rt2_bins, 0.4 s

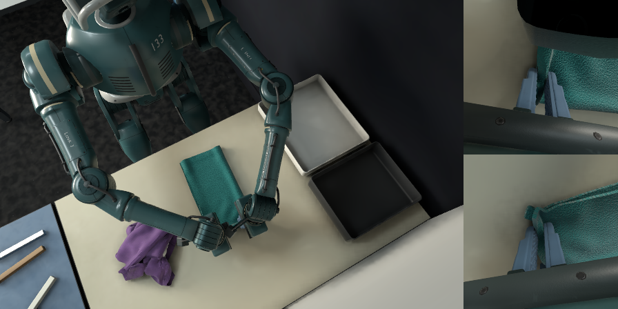R 552 -7 778, -14 17 -98, -99 5 15, 11. L 556 69 778, -14 -18 -97, -99 8 12, 12. Base. Camera 747 -44 1807, -36 17 -92, 47 88 -2

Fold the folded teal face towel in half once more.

0 125 127 137 127 128 127 241 125 128 137 128 126 128 242 128 128 128
